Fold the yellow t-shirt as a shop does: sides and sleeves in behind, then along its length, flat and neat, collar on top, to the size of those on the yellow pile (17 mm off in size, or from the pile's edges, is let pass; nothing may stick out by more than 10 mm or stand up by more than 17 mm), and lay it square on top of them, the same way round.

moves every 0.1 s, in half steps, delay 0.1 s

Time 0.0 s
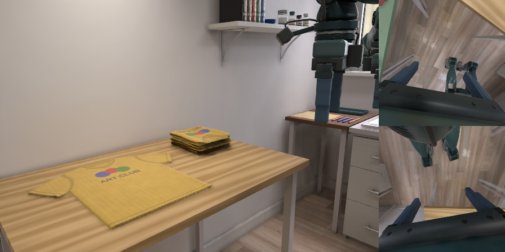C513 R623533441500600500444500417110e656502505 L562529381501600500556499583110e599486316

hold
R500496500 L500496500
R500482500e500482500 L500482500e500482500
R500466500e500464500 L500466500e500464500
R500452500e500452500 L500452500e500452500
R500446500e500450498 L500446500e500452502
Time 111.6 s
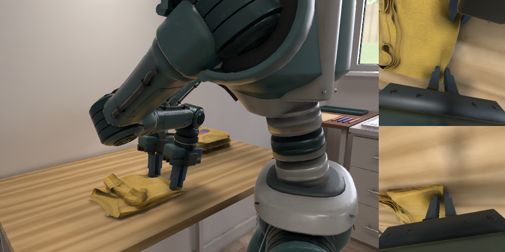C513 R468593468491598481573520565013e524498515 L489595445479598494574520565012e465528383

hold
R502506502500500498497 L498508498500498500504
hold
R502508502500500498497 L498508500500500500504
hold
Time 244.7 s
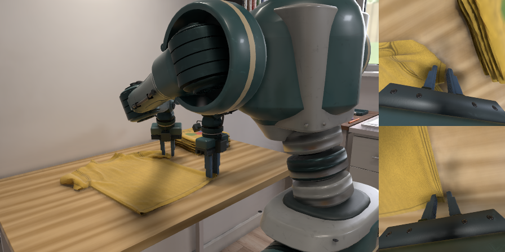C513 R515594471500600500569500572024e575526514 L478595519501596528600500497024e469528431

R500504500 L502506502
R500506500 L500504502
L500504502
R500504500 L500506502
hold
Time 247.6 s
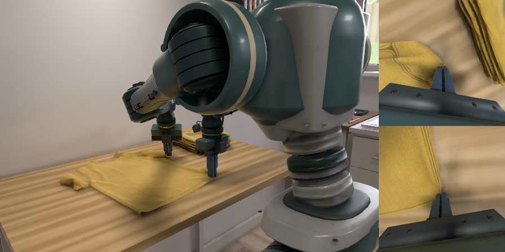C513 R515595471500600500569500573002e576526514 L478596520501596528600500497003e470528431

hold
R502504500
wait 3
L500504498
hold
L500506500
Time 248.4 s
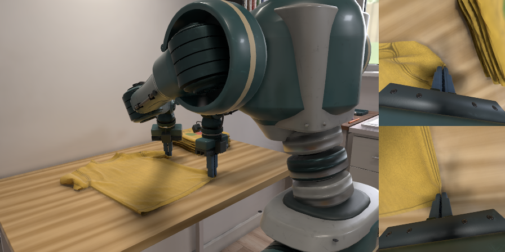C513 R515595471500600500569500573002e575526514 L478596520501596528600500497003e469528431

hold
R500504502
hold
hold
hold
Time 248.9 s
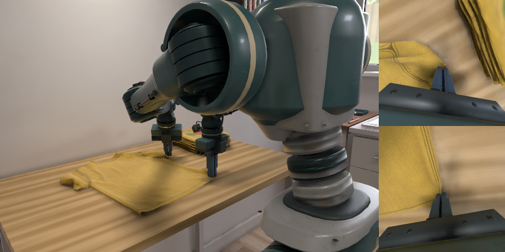C513 R515595471500600500569500573002e575526514 L478596520501596528600500497003e470528431

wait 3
R500502500502500500505 L500500502498498500500
R500498500 L501494504500496500500
R500494500 L500486510500494500500
R500488498 L498476513500492500500
R500484498 L498468513500490500500
R497482496 L496464511502488502500
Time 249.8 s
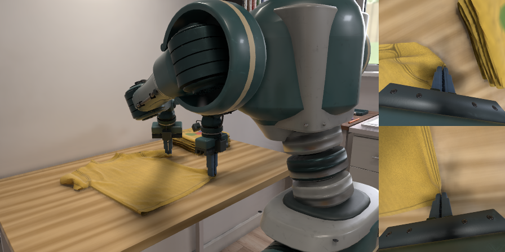C513 R515593471500600501569499573002e575525514 L478592522500596528600500502003e471526433

R495482497 L494464511502488502500
R497482494 L494466509500488500500
R497482496500502500500 L493464507500486500500
R495482495 L495464505502484500500
R493484495 L490464502502482500500
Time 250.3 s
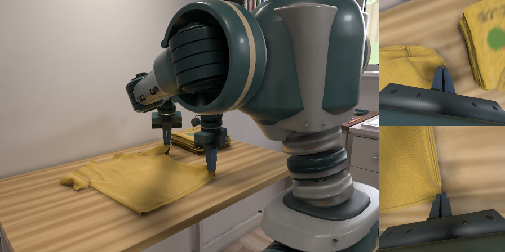C513 R514588470500600501569499572002e573524515 L476583524496596528599500514003e471521434

R493484493 L487464498500480500500
R493484493 L485466495500480500500
R492484491 L482466493500480500500
R492484489 L478466490500480500500
R490484490 L477466488500480500500
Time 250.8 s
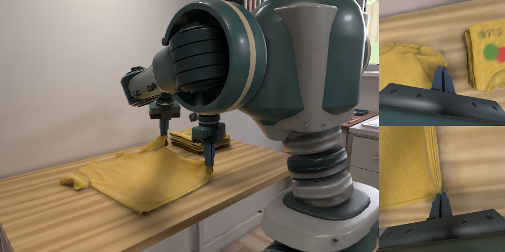C513 R512584468500600500569499572002e570522514 L473574523491596527595500531003e467517433

R490486492 L477468486500482500500
R490488492 L481472487500484500500e480480493
R493492493 L486480488500488500500
R495494495 L488486492500492500500
L493494495
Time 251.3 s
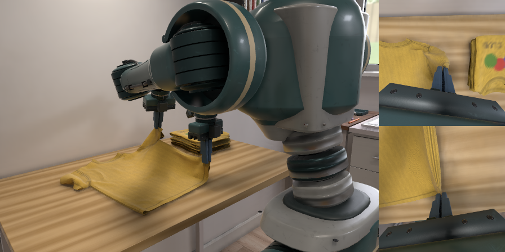C513 R510581466500600500569499572002e567521514 L468567520487596526590500544003e463514431

hold
hold
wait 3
R498498498 L497496496498496500500
R495496495 L492490491498494500500
R492492491 L485484486500490500500
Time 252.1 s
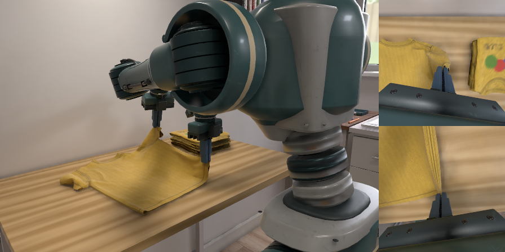C513 R510580465500600500569500572002e567521513 L467566519487596525589500546003e462513431

R490492488 L478482480500488500500
R485492484500498500500 L473482475498486498500
R483492483 L470482469498482498500
R482492481 L468484467498480498500
R482494481 L465488464498480498500
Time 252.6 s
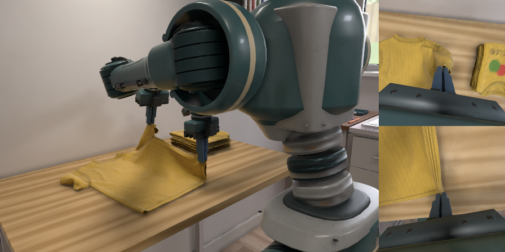C513 R506578462500600500569499573002e561521511 L460561513484596522582500557003e455512426

R482498481 L465494464495480497500
R482500481 L462500462495480497500
R482504481 L462506460497480496500
R482508481 L460512459497480496500
R482512481 L459520457497480496500
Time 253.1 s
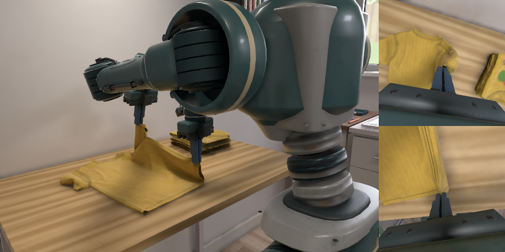C513 R502578457500600500569499573002e555522508 L451561503483597517571500571003e448514419

R482514481498500502500 L460526459497482496500e473510466
R484516481 L462532460498482498500e476510468
R487518484 L466534461498482498500
R487518486 L471536467497482496500
R488518488 L474536470497486496500
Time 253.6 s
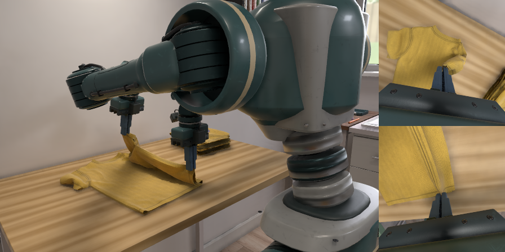C513 R497582452500600500569501573002e551525505 L441568492483598511558500581003e442517411

R490518490 L477542474498488498500
R492520489 L479548475498488498500
R492520491 L482550479500490498500
R495520493 L484552481500490498500
R495518495 L489548484500492498500
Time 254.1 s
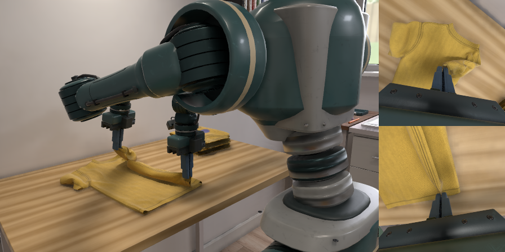C513 R495587449500600500569501573002e549527502 L436580486485598508549500587003e441523406

R497516496 L492542489498492498500
R497512496 L495532493
R500508498 L497522496500496500500
L499512496
hold
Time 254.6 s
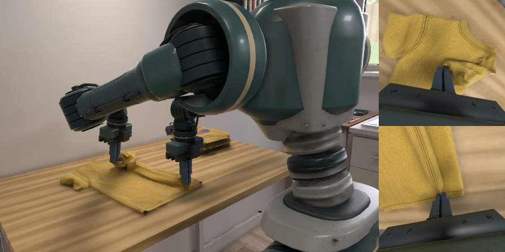C513 R494590448499600500569501573002e548529501 L434589484485599507544501590003e442527405

hold
hold
R500496502 L505494503500502500500
R503494504 L510486508
R505488505 L517478515500506500500
R507486507 L524474518500508500500
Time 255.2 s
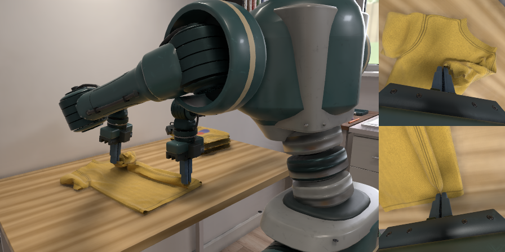C513 R495590449499600500569501573002e549528502 L435587484485599507545501589003e442526406

R508482509502500498500 L528470519502508500500e503482516
R510482512 L530468521502508500500
R510484512 L533472522500510500500
R512486512 L535478524500510500500
R513488514 L533484526500508502500
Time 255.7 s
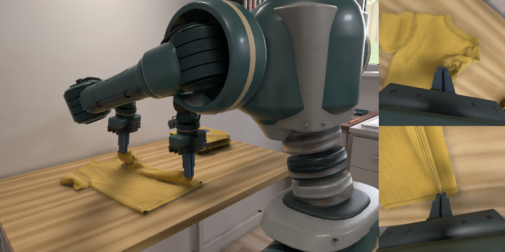C513 R497585452500600500569500573002e551525504 L443580490486599509553500585003e444523411

R513490516 L533488526502508502500
R515490517 L538492528502510502500
R518490519 L540494531502510502500
R520492521 L540496531500510502500
R520494521 L538494530500508502500
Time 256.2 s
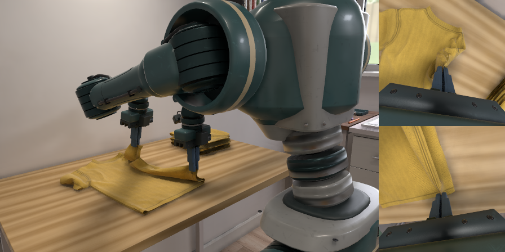C513 R501582456500600500569500573002e556524508 L453577497485598512559499580003e449522418

R517496515 L531496523502508502500
R512496512 L524498518502508502500
R505498505 L512500508
R498502500 L502502498
R493506493 L487506486500498500500
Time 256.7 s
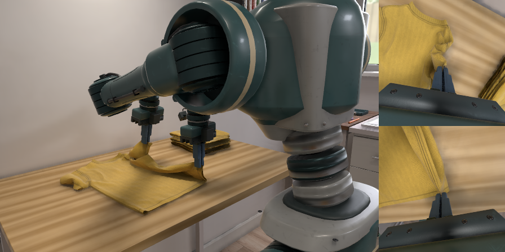C513 R504581459500600500569500573002e559523510 L459577502485598513564500577003e452522421

R487508486 L478510480500494498500
R483510483 L473512475500494498500e478500478
R482510481e477502488 L471514473500494498500
R485512483e480500490 L473516475498494500500
R485512486 L478518478498494498500
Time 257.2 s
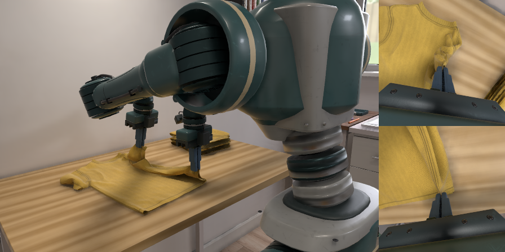C513 R501584455500600500569499573002e554524507 L453580496485598512560499580003e447523415

R488516488 L478520480498494498500
R490518488 L480522481500492498500
R490520490 L483526483500492500500
R492520489 L483528485500492500500
R492522491 L485528486500492498500
